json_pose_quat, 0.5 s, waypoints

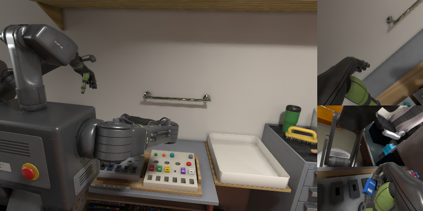R 398 -35 85, 0 -1 -100, -84 54 0, 21, tips 17 22 106, 17 71 108, 6 45 63, -10 42 56, -22 42 50. L 529 149 427, 0 0 -100, -100 0 0, 96, tips 15 12 123, 21 -106 124, 4 -106 125, -13 -107 122, -28 -104 102. Base. Camera -393 -434 681, 93 20 -31, 22 -98 3
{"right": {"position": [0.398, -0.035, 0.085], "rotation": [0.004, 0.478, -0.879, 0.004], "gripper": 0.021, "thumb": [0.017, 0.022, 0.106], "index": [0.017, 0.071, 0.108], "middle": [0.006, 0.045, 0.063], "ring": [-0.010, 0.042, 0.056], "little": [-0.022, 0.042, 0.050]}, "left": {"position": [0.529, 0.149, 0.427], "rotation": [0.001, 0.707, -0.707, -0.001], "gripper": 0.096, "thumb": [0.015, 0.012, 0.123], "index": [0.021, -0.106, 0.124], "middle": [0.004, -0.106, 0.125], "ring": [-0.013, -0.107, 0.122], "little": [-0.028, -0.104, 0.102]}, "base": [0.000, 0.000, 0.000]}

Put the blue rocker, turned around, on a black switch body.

{"right": {"position": [0.377, 0.051, 0.083], "rotation": [0.002, 0.736, -0.677, 0.006], "gripper": 0.006, "thumb": [0.016, 0.029, 0.104], "index": [0.018, 0.063, 0.105], "middle": [0.006, 0.045, 0.062], "ring": [-0.010, 0.043, 0.056], "little": [-0.021, 0.041, 0.051]}, "left": {"position": [0.528, 0.150, 0.427]}}
